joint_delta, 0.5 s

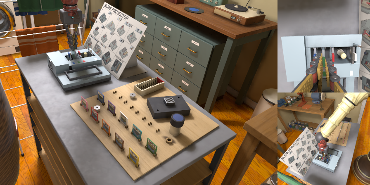R joints -47 49 27 62 -1 42 -47, 522 523 133, 1 0 -100, 100 8 1, 5. Torso joints 396. Base. Camera 226 -590 671, 44 68 -58, 87 -48 10

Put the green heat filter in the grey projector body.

R503509504497507486486495 B500500500
